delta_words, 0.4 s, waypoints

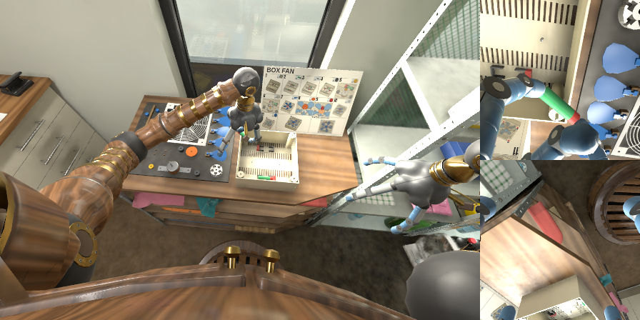R 448 607 222, -14 99 10, -98 -12 -16, 195, tips 0 -110 179, 109 0 179, 0 109 179, -109 0 179. L 18 682 516, 0 100 8, -69 6 -72, 96, tips 0 142 158, 39 0 181, 0 26 114, -40 0 181. Base. Head 6 60. Camera 819, 0 87 49, 100 0 0

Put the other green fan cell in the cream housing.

R right 0t500500500i500500500m500500500r500500500 L right 92 down 15 away 3 tipaway 1 ccw 32 tipright 4 open 1t500500500i488500496m500500500r512500496 B500500500 E499500
